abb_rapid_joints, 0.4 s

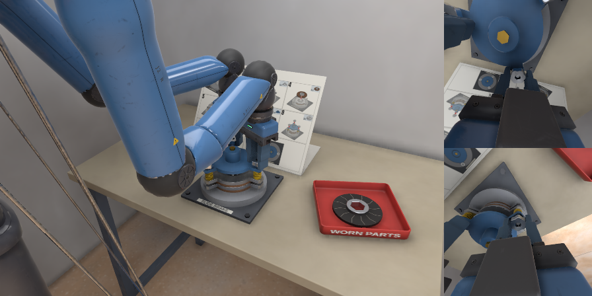R joints -4 3 105 0 -108 21, 446 -189 121, 0 0 -100, -28 -96 0, 32. L joints -34 25 74 0 -99 -133, 498 -68 121, 0 0 -100, -22 98 0, 32. Torso joints 830. Base. Camera -140 -574 586, 65 56 -52, 63 -77 -4
T_ROB_R: MoveAbsJ [-4.0,2.8,104.8,0.3,-107.8,20.6], vmax, fine, tool0;
T_ROB_R: g_MoveTo 32.3;
T_ROB_L: MoveAbsJ [-34.1,24.7,74.4,0.0,-98.9,-133.1], vmax, fine, tool0;
T_ROB_L: g_MoveTo 32.2;
Set_torso [830.2];
Set_base [0.0,0.0,0.0];

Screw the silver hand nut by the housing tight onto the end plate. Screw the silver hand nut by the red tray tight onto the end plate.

T_ROB_R: MoveAbsJ [-4.1,3.1,104.3,-0.1,-107.7,54.4], vmax, fine, tool0;
T_ROB_R: g_MoveTo 45.3;
T_ROB_L: MoveAbsJ [-34.1,24.7,74.5,0.1,-99.0,-166.6], vmax, fine, tool0;
T_ROB_L: g_MoveTo 45.2;
Set_base [0.2,0.0,0.0];
